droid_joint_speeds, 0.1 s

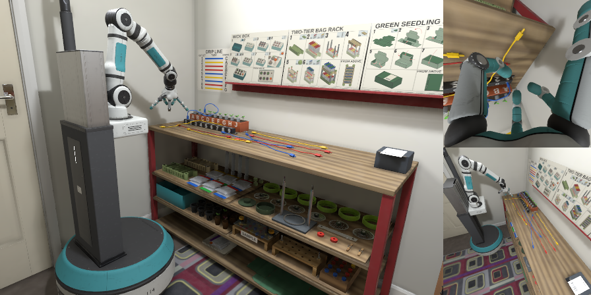R joints -8 2 130 45 35 -78, 507 176 927, 28 44 -86, 54 67 52, 40, tips 0 -28 133, 113 -37 129, 16 22 133, -17 22 132, -113 -37 129. Torso joints 563. Base. Camera -622 -1312 1173, 71 65 -27, 68 -74 2

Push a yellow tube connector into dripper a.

[-0.23, 0.06, -0.15, -0.51, 0.09, -0.37, 0.75, 0.000, 0.000, 0.000, 0.000, 0.000, 0.000, 0.000, 0.000, 0.000, 0.000, 0.000, 0.000, 0.000, 0.000, 0.000, 0.000, 0.000, 0.000, 0.00]
